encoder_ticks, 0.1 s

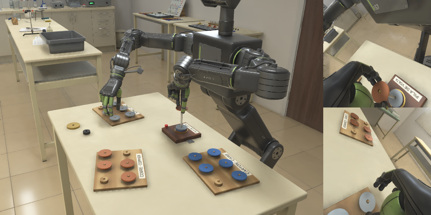R joints 93 48 -101 108 71 -45 29, 507 -118 58, 3 2 -100, 77 64 3, 55, tips 15 12 125, 24 82 126, 6 82 125, -10 40 66, -22 39 60. L joints 101 58 -97 126 125 -61 -50, 304 115 124, -1 -3 -100, 34 94 -3, 42, tips 16 -18 124, 24 -74 126, 6 -74 125, -10 -41 60, -21 -40 54. Torso joints 410. Base. Camera 907 1089 605, -43 -81 -39, -89 46 0
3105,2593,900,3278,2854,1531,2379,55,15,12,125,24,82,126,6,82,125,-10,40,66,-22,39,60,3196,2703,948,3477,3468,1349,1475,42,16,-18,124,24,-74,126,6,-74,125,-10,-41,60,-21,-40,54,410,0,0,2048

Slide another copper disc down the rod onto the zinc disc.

3105,2592,900,3278,2855,1531,2379,56,14,11,125,24,82,126,6,82,125,-10,40,67,-21,39,59,3195,2703,948,3477,3468,1350,1475,27,16,-24,124,24,-71,125,6,-72,124,-10,-41,60,-21,-40,55,410,0,0,2048
